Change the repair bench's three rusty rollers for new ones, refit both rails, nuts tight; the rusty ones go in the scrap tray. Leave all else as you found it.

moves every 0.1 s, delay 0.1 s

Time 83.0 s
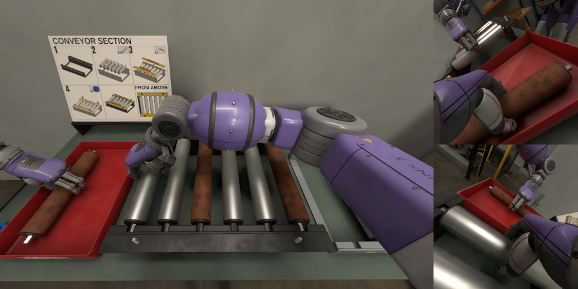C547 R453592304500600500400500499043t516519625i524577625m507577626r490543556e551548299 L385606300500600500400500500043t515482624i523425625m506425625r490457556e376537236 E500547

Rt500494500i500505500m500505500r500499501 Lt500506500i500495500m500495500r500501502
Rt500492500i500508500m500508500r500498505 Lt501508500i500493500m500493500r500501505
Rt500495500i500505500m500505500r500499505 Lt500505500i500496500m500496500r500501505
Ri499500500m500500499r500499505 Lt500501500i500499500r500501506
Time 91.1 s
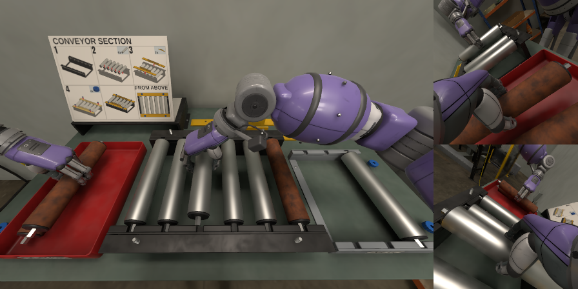C547 R491583305500600500400500499038t514520624i523574625m506573626r490544555e587543290 L399593301500600500400500499039t515480624i524426625m507426625r490456555e376533233 E500547

R500520498 L500526499
R500519499 L501524499
R501515499 L500517499
R501508499 L500509500
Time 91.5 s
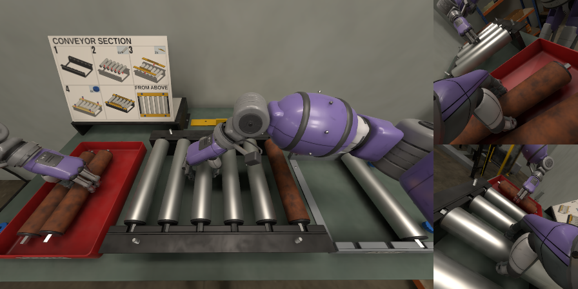C547 R491591304500600500400500499038t514520624i524574625m506574626r490544555e587547289 L400604300500600500400500499039t516480624i524426625m507426625r490456555e376535234 E500547

hold
R501500500t505537486i498481495
R501500500500500500500
R501502500t504529492i499486497m500485496 L500501499t502471492i499515497m499514496
Rt501510499i500495500m500495499 Lt500490498i500505499m500505499
Rt500499500i500501500m499500500 Lt500501500i500499500m500499500
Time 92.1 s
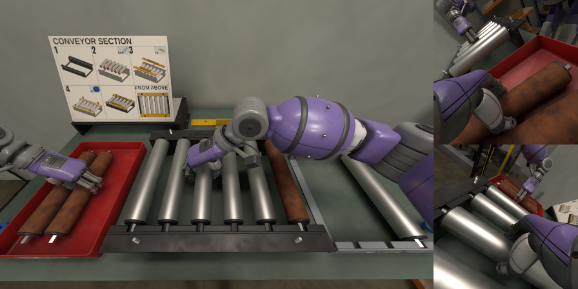C547 R491593304500600500400500499038t514520624i523574625m506574626r490544555e587549289 L399605301500600500400500499039t516480624i524426626m507426625r490456555e376536235 E500547

Rt500499500i500501500m499501500 Lt500501500i500499500m500499500
Rt500498500i500501500m500501500 Lt500501500i500498500m500498500
Rt500498500i500502500m500502500 Lt500502500i500498500m500498500
Rt500494500i500505500m500505500r500499502 Lt501506500i500495500m500495500r500501502
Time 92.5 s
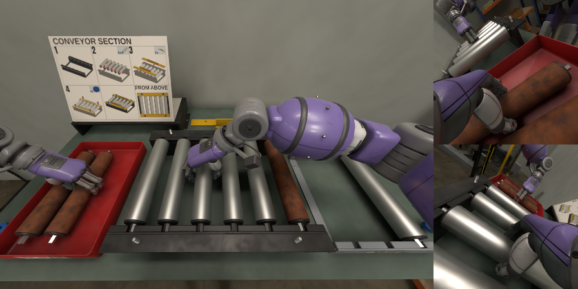C547 R491593304500600500400500499042t514519624i524576626m506576626r490544555e587549289 L399606300500600500400500499043t515483625i524424626m507424626r490456555e376536235 E500547

Rt501492500i500508500m500507499r500499505 Lt500508500i500493500m500493500r500502506
Rt501495500i500504500m500504499r500499505 Lt500505500i500496500m499496500r500503506
Ri500500499r500499505 Lt500501500i500499500r500502506
R499499500m501503500r500499505 L500498501t500499500m500501500r500501505
